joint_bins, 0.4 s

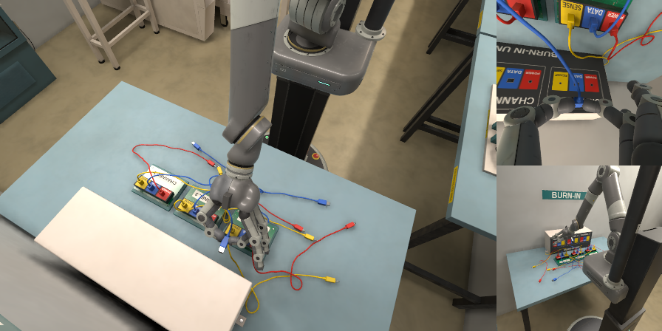R joints 14 33 15 127 1 -23 -88, 659 30 187, 66 12 -74, -10 99 7, 10, tips 0 -19 158, 30 94 177, 0 15 160, -30 94 177. Torso joints 902. Base. Camera 778 136 839, -44 -20 -87, -43 90 1

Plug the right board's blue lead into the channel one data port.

127 137 126 126 131 120 130 0 128 128 128 128 129 128 128 128 128 128 128 128 128 128 128 128
